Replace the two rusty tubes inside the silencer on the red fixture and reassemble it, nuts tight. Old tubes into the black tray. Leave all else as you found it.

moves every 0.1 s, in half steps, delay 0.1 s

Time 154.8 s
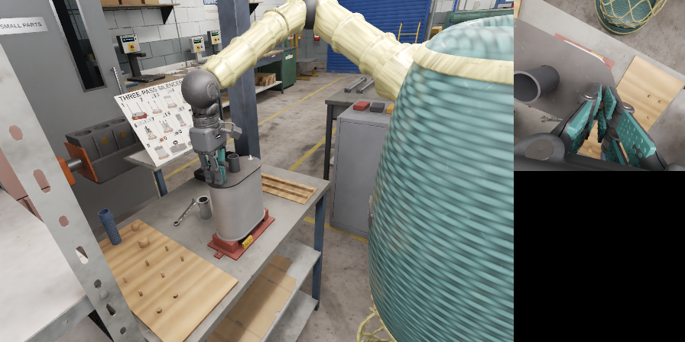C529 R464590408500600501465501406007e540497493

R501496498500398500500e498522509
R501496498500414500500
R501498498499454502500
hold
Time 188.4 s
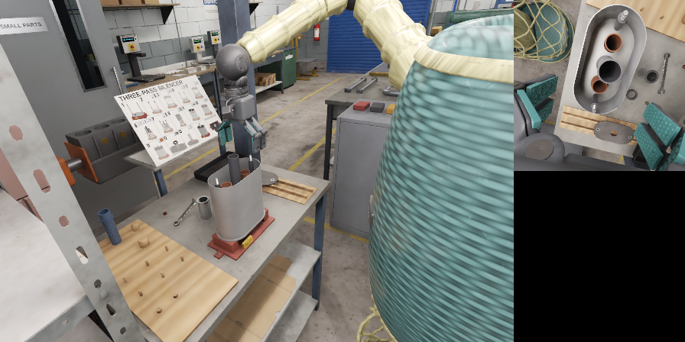C529 R482582433500600500418500557106e575486499

R500542497500500500460e484516505
R500542497500500500468
R498542499
R498544499
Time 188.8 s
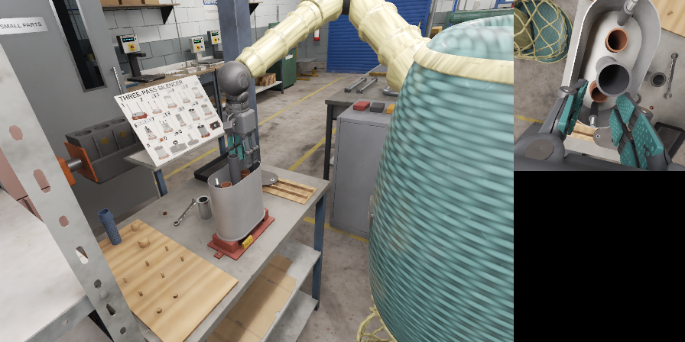C529 R482592433500600500418500557038e571489499

R500542500
R501540498e485518506
R501536498
R500522500
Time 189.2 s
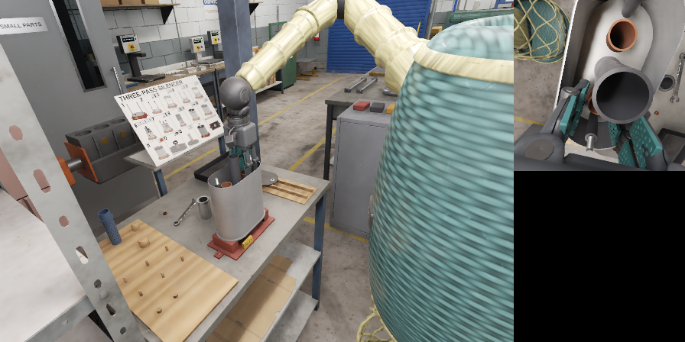C529 R482601433500600500418500557039e567491500

R498506499
hold
hold
R501500498500500500488
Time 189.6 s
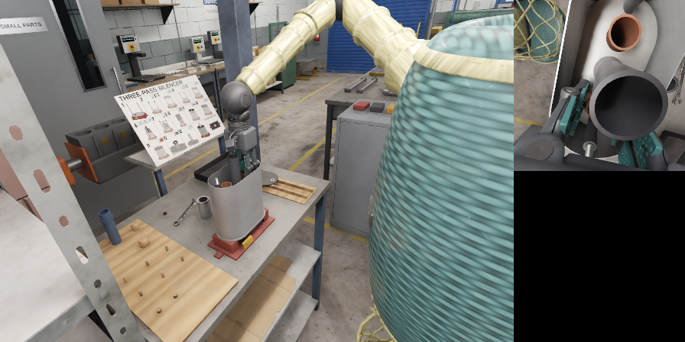C529 R482603433500600500418500557039e565492500

hold
hold
hold
R500494500
R500470500502500501496
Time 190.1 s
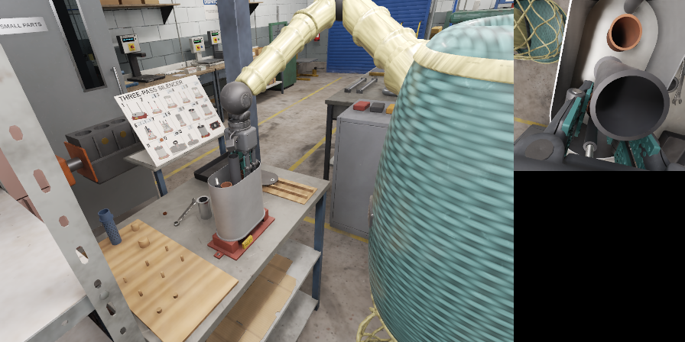C529 R482603433500600500418500557029e565493500

R498440499
R500408497e540476497
R500386497e545476497
R501376498
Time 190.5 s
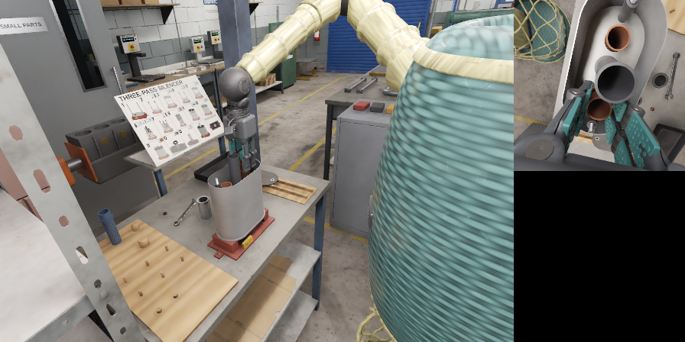C529 R482591433499600500418499557029e571489499

R500376500
R497388500e530470487
R494410508504500498500
R487442530507498498500
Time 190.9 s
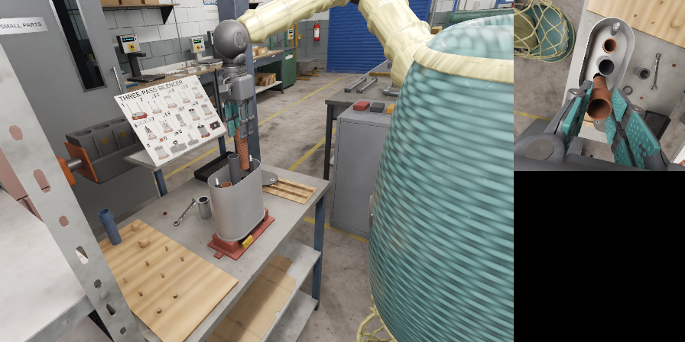C529 R482562433499600501418499557029e581480496

R479472552507498498500
R469504577511500498500
R461526598517500498500e485514506
R458542606520500497500
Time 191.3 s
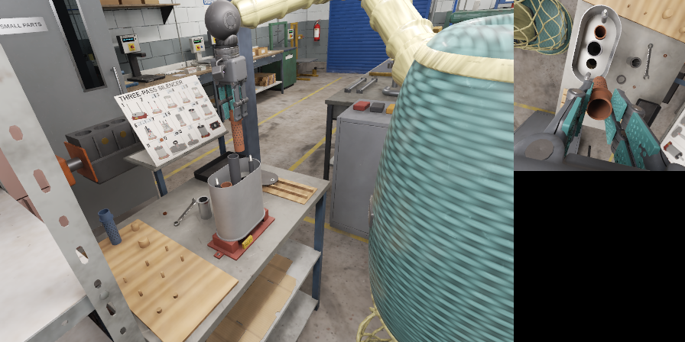C529 R477558444501600506418497557029e581480496

R456552607522500497500
R458556606524498498500e463508499
R459560604525498497500e460510500
R462564604525500497500e454512498
